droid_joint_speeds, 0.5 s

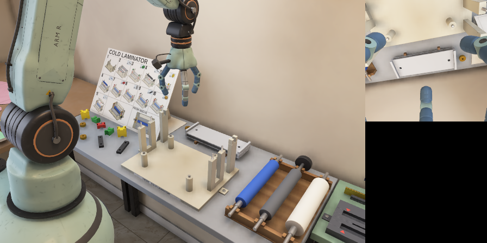R joints 3 7 111 0 55 -52, 408 -23 258, 0 0 -100, 66 75 0, 94, tips 0 -60 146, 45 26 147, -45 26 147. Torso joints 279. Base. Camera -254 -571 644, 67 55 -49, 63 -77 0

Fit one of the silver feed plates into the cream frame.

[-0.01, 0.11, 0.11, 0.01, -0.23, 1.31, 0.50, 0.000, 0.014, 0.000, -0.016, -0.010, -0.002, 0.016, -0.009, -0.002, 0.000, 0.000, 0.000, 0.000]
